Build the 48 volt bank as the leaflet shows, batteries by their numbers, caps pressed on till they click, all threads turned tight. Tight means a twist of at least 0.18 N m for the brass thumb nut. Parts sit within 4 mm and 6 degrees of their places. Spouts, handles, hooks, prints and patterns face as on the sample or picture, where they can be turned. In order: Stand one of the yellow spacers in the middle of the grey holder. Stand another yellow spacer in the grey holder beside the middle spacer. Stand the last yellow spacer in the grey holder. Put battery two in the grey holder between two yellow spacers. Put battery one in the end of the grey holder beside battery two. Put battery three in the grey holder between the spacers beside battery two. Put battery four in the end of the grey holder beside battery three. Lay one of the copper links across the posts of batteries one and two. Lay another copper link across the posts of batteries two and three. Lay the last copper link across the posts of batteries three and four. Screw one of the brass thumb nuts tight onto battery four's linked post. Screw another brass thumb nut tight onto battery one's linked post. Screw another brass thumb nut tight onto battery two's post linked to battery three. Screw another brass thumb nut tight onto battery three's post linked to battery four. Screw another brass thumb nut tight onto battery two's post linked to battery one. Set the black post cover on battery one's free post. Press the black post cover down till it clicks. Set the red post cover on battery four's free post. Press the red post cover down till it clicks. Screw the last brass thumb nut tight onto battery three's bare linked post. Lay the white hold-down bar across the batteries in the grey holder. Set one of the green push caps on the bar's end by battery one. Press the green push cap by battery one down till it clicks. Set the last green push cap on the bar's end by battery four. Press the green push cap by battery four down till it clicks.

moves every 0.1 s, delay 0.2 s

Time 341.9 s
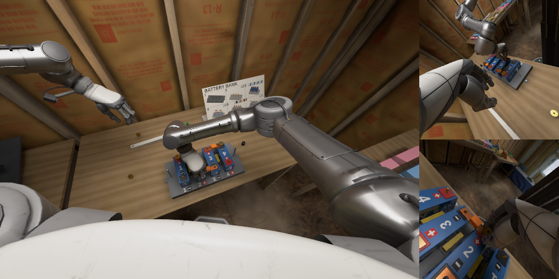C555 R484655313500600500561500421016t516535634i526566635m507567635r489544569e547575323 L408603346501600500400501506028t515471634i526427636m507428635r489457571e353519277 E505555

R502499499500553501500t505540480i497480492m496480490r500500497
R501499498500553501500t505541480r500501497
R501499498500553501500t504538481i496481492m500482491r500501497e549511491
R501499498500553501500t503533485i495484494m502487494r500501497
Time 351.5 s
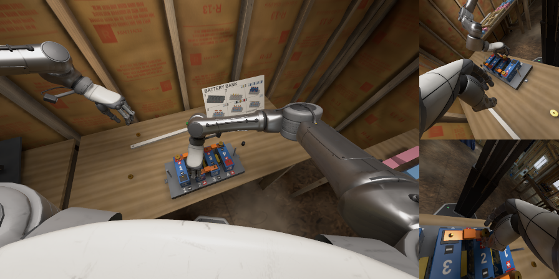C555 R484652312499600500501500400028t515529634i526573635m506572635r489543571e560577323 L407604346501600500400501506028t515471634i526427636m507428635r489457571e353519277 E505555

R501507499501464499500
R501509499501478499500t500503500i500498500m501497500
R501506499t501504500i500496500m501495500
R502503498t501504500m500495500
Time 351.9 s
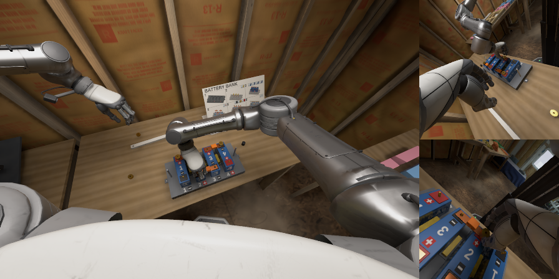C555 R484653313499600500559500419027t515529634i526573635m506572635r489543571e547575323 L408604346501600500400501506028t515471634i526427636m507428635r489457571e353519277 E505555

R501501498500499500500t500499500i500496500m500495500
Ri500496500m500499500
R501499499t501509498i499498499m500496498
R501499499500510500500t503531489i498488496m499486493r500501497
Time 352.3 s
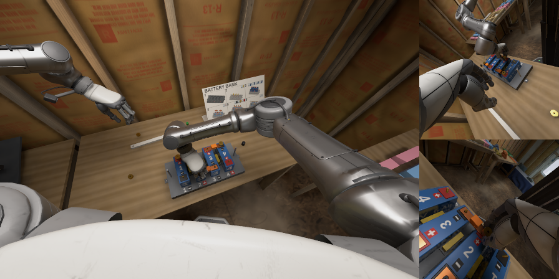C555 R484655312500600500563500422022t515530634i526568635m507567636r489543571e546575323 L408603346501600500400501506028t515471634i526427636m507428635r489457571e353519277 E505555

R501499499500530500500t507548475i496479490m498477487r500500497
R501499499500546500500t508551470i496475489m498474485r500500497
R502499499500553500500t507551470i496474488m497473485r500500497e542510497
R502499499500553500500t507551470r500500497
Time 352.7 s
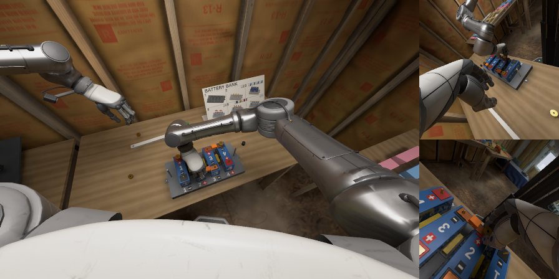C555 R485655312500600500539500408017t516534634i525566634m510567635r489544569e554578322 L408604346501600500400501506028t515471634i526427636m507428635r489457571e353519277 E505555

R502499499500553501500t506547473i498474488m498477487r500500497
R501499499500553501500t505543477i499478491m500480490r500501497
R502499498500554501500t504538482i496482493m500484492r500501497
R503499496500553501500t502531487i491488495m499492496r500501497
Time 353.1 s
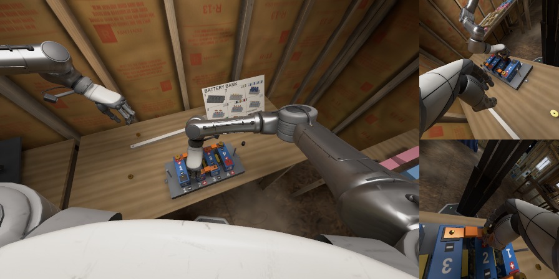C555 R484655313501600500474500403014t516535633i527566635m505564634r489544566e568581320 L408603346501600500400501506028t515471634i526427636m507428635r489457571e353519277 E505555

R504498495500553501500t501522492i494490497m499497499r500501497
R502498495500553501500t500514496i497492498m501502501
R500499494500553501500t500510497i497493498m501502501r500501498e526551453
R500499494501553501500t499509498r500501499e513564443
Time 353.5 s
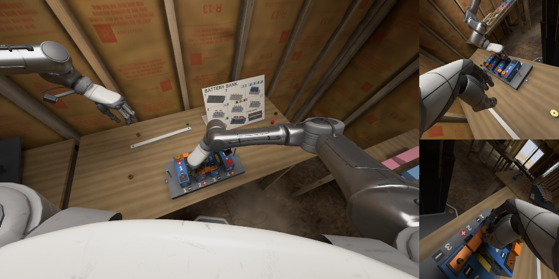C555 R484655313501600500414501448012t516536633i527569635m506560633r489545562e588588312 L407603346501600499400501506028t515471634i526427636m507428635r489457571e353519276 E505555

R500499495501553501500t500511496i497489496e499566438
R500499495501554501500t500518494i497486495m500498499
R499499496501554501500t501526489i497482493m500494497
R499499497501554500500t502533486i497479492m500491496
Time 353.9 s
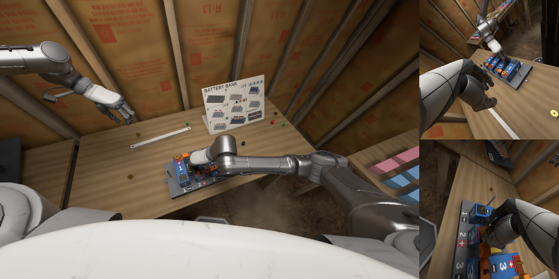C555 R484655313501600499405501530014t516535634i526569635m506561634r489546560e592617284 L407603346501600499400501506028t515471634i526427636m507428635r489457571e352519277 E505555

R499499497501553500500t503536483i496477491m500491495
R499499498501545500500t501521493i497487496m500495498e452528464
R498499498501527499500t500502500i499499500m500501500
R498499499501511499500t500499500i500501500
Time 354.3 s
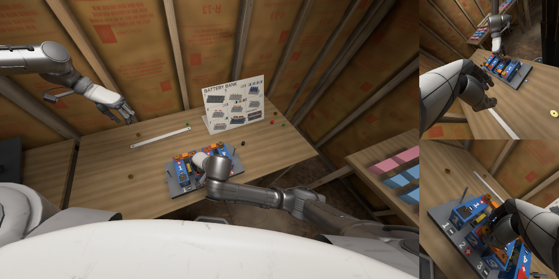C555 R484655313499600499452501588012t516536633i526568635m506559633r489546560e574634264 L407603346501600500400501506028t515471634i526427636m507428635r489457571e352519278 E505555

Rm500502500
R499499499t500500499i500502500m500502500
Rm500503501
Rt500498499i500504500m500506501
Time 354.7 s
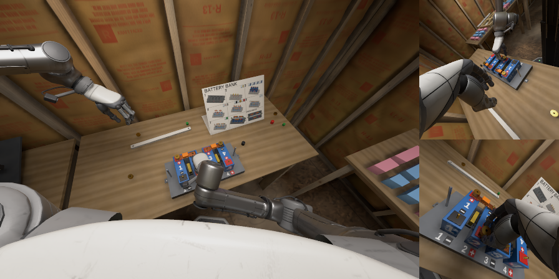C555 R484655313500600500467500594017t516532634i526569635m506560633r489546560e571635263 L407604347501600499400501506028t515471634i526427636m507428635r489457571e353519278 E505555

Ri500502500
Ri500501500m500505500
R500498499500499500500i500499500
R501493499500493500500m500499500
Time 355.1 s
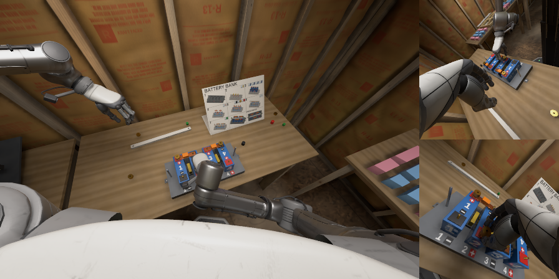C555 R484655313500600500467500594024t515529633i526573635m506567634r489546560e571635263 L407603346501600500400501506028t515471634i526427636m507428635r489457571e353519278 E505555

R501487499500483500500
R501489499500468500500t500501500m500498500
R501495499500454500500m500502500r500499503e545468542
R502499499500446501500t500500501m500505501r500499506e549456552
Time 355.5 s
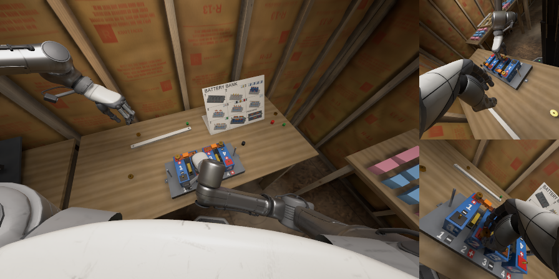C555 R484652313501600500451500587023t515530633i526572635m506566634r489546560e578632269 L407603346501600500400501506028t515471634i526427636m507428635r489457571e353519278 E505555

R502499499499444501500t500499501i500501500m500506501r500499507
R501498499499445501500r500499506
R501497499499445501500r500499505
R501498499499445501500r500499504e498430561
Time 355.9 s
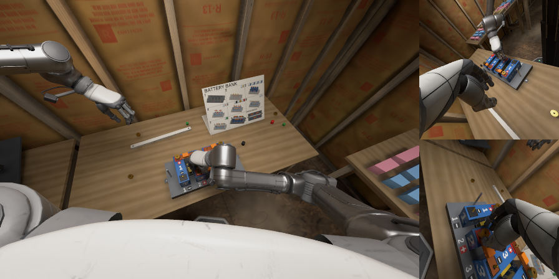C555 R484652313501600501405501530026t515529634i526572635m506571635r489545566e593611291 L407603346501600500400501506028t515471634i526427636m507428635r489457571e352519277 E505555

R501498500499445500500e481437554
R501498500498445500500
R501498499498444500500e457464535
R501498499499445500500
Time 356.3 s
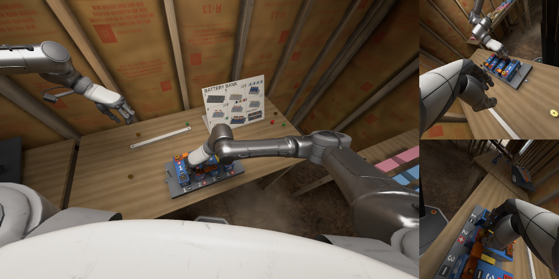C555 R484652313501600502412502453028t515529634i526573635m506572635r489544571e588586313 L407604346501600500400501506028t515471634i526427636m507428635r489457571e353519277 E505555

R500498498499444500500
R500498498499444499500
R500499498499444499500
R501499498500444499500
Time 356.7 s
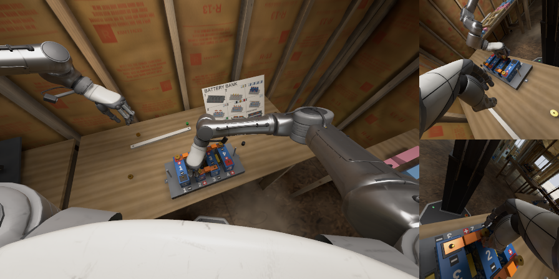C555 R484652313499600501462501407028t515529634i526573635m506572635r489544571e573580320 L407604346501600499400501506028t515471634i526427636m507428635r489457571e353519277 E505555

R501500498500446499500e449487505
R501504499500457499500
R501509499500471499500t500501500i500499500
R501509499501485499500t501504500i500496500m501496500
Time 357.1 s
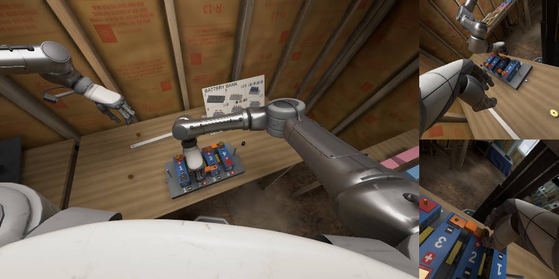C555 R484652312499600500539500408028t515529634i526573635m506572635r489544571e553575323 L407604346501600500400501506028t515471634i526427636m507428635r489457571e353519277 E505555

Ri500495500
R502501499t501504500i500495500
Rt500499500i500496500m500496500
Rt501517494i498492497m499493497r500500499
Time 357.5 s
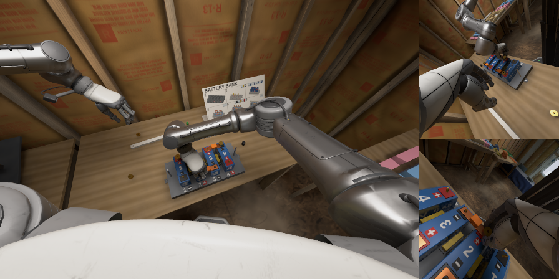C555 R484655313500600500562500422021t515532634i526569635m507569635r489544571e546575323 L408603346501600500400501506028t515471634i526427636m507428635r489457571e353519277 E505555

R501499499500502500500t504538483i497483493m499483492r500500497
R500499499500519500500t508552469i496475488m498476486
R501499498500539500500t506546475i496478491m499479489r500500497
R502499498500551500500t507548471i493479490m498476487r500500497e540511497
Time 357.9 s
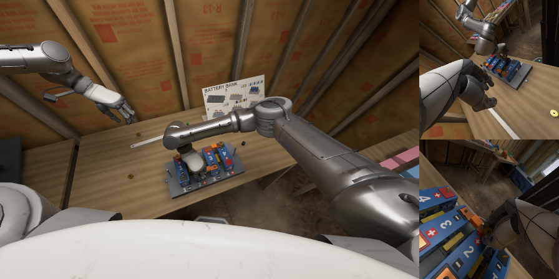C555 R484655313500600500562500421017t516534633i526566635m507567634r489544570e546575323 L408603346501600500400501506028t515471634i526427636m507428635r489457571e353519277 E505555

R503498498500553501500t506545474i490485493m496477488r500500497
R502499498500553501500t505540479i494483493m499480490r500500497
R500499497500554501500t504535483i494485494m502484492r500501497e550511489
R500499498500554501500t503530487i495487495m501487494r500501497
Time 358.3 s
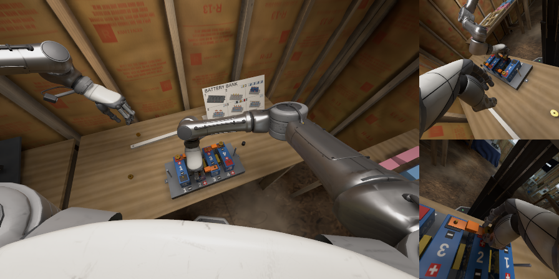C555 R484655312500600500503500400012t516536633i528564634m504566634r489544566e561579321 L408603346501600499400501506028t515471634i526427636m507428635r489457571e353519277 E505555

R500499498500554501500t502527489i496489496m500488495r500501497
R500499499500553501500t502524491i497489496m500489495
R500499499500553501500t502523491r500501498e540530469
R500499499501553502500t502527489i497487495m500487494
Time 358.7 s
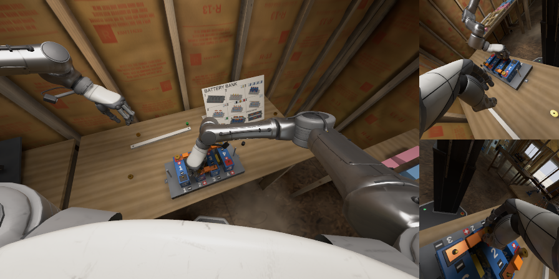C555 R484655313501600500432501426015t516536633i526566635m506567634r489545562e581584316 L407604346501600500400501506028t515471634i526427636m507428635r489457571e353519277 E505555

R500499498501553501500t503532486i496485494m500485493r500501499e521557448
R500499498501553501500t504536483i496483493m500483492
R500499499501553501500t504537482i496482493m500483491
R500499500501553500500t504537481i496482492m500482491
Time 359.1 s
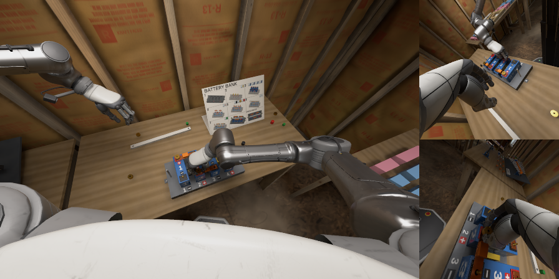C555 R484655313501600499400501493015t516536633i526565635m506567634r489546560e594601300 L407603346501600499400501506028t515471634i526427636m507428635r489457571e352519277 E505555

R500499500501554500500t504537481
R500499500501554499500t503537481
R500499500501552499500t502530486i497485494m501486493
R500499500501536499500t501512496i499494498m501494498
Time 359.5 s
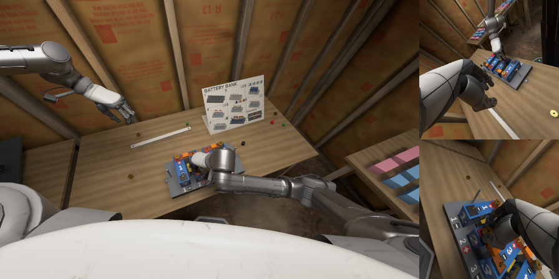C555 R484655313499600499430500571014t516536633i526566634m505566634r489546560e582630270 L407604346501600500400501506028t515471634i526427636m507428635r489457571e353519278 E505555

R501499500501517499500t500499500i501500500m501500500
R502499500501505499500i500501500m500501500
R502499500
Rt500501500i499501500m499501500
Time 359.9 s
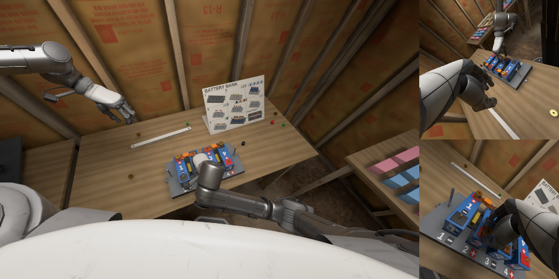C555 R484655313499600500465500594016t516534633i527566634m505567634r489546560e572636262 L407604347501600500400501506028t515471634i526427636m507428635r489457571e353519278 E505555

R501499499500500499500t500499500i499502500m500503500
Rt500499499i500504500m500504500
Rt500499499m500502500
R501499499500499500500t500499499
